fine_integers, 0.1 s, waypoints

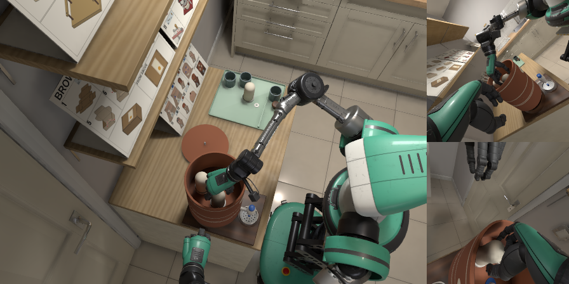R 482 104 320, 0 -1 -100, 84 55 -1, 36, tips 16 12 125, 16 82 126, 7 43 68, -10 40 60, -21 40 54. L 485 298 388, 19 -25 -95, -4 97 -26, 24, tips 15 -27 124, 23 -67 125, 6 -66 125, -10 -40 66, -22 -40 59. Base. Camera 382 484 1556, 13 -42 -90, -96 -29 0
48211,10441,32006,14898,27629,-182,3591,1552,1166,12459,1569,8199,12572,661,4315,6833,-960,3956,6007,-2109,3964,5401,48475,29757,38831,-908,29320,-3802,2415,1480,-2726,12400,2340,-6667,12523,616,-6615,12540,-1012,-4014,6595,-2166,-3963,5903,0,0,0

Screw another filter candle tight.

48211,10480,32002,1776,31381,-206,3638,1554,1169,12462,1488,8222,12572,661,4315,7333,-986,4036,6490,-2141,3860,5904,48409,29749,38803,-908,29322,-3801,2379,1504,-2801,12399,2342,-6661,12524,613,-6609,12543,-1016,-3924,6537,-2100,-3966,5852,-6,-30,-4
